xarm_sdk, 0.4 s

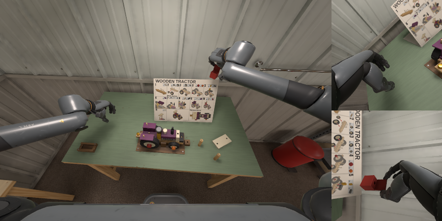R 721 -285 1203, 51 -48 -72, 78 62 14, 17, tips 16 23 123, 25 68 125, 6 44 63, -13 42 57. L 520 313 1013, 0 0 -100, -98 18 0, 45, tips 17 -17 123, 26 -78 125, 6 -78 125, -13 -40 67. Base. Head 0 50. Camera 126 -2 1529, 64 0 -77, 0 -100 0
right.set_servo_cartesian([721.1, -284.9, 1203.2, 169.2, 43.1, 121.0])
right.set_gripper_position(151)
right.move_thumb(16.4, 22.8, 123.1)
right.move_index(25.5, 68.5, 124.7)
right.move_middle(5.6, 44.2, 63.3)
right.move_ring(-13.5, 42.0, 57.1)
left.set_servo_cartesian([520.4, 313.5, 1013.0, -180.0, -0.3, -100.3])
left.set_gripper_position(394)
left.move_thumb(16.8, -16.6, 123.4)
left.move_index(26.3, -77.5, 124.8)
left.move_middle(5.6, -77.7, 125.0)
left.move_ring(-13.1, -40.3, 66.7)
base.move(0.0, 0.0, 0.0)
head.move(0.1, 50.0)

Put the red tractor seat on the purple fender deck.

right.set_servo_cartesian([722.5, -281.5, 1203.1, 169.4, 43.1, 121.1])
right.set_gripper_position(18)
right.move_thumb(19.3, 36.9, 120.0)
right.move_index(24.6, 54.9, 121.1)
right.move_middle(5.6, 44.2, 63.2)
right.move_ring(-13.2, 41.2, 57.5)
left.set_servo_cartesian([520.0, 315.9, 1012.3, -180.0, -0.4, -100.3])
left.set_gripper_position(398)
left.move_thumb(16.9, -15.9, 123.4)
left.move_index(26.0, -78.0, 124.8)
left.move_middle(5.6, -78.0, 124.9)
left.move_ring(-13.3, -40.2, 66.0)
base.move(-13.2, 0.4, -3.7)
head.move(0.1, 50.1)
